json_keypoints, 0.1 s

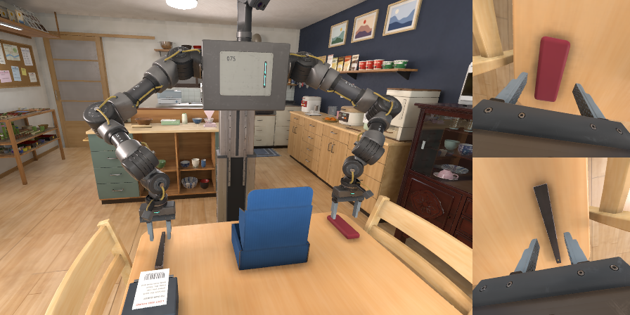R 410 -336 769, 0 1 -100, 6 -100 -1, 46. L 365 380 778, 0 0 -100, 0 -100 0, 84. Base. Camera 1139 -186 1290, -94 14 -31, 14 99 2
{"right": {"points": [409.9, -336.5, 888.8, 408.2, -302.6, 769.1, 412.1, -368.7, 768.6]}, "left": {"points": [365.3, 379.3, 897.5, 365.2, 327.6, 777.3, 364.8, 431.8, 777.7]}, "base": [0.0, 0.0, 0.000]}

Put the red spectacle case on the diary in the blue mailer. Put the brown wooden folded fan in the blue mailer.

{"right": {"points": [410.0, -336.3, 880.3, 408.1, -302.4, 760.6, 412.3, -368.5, 760.1]}, "left": {"points": [365.1, 380.5, 891.9, 365.6, 328.8, 771.7, 363.9, 433.0, 772.1]}, "base": [-0.1, 0.0, 0.000]}
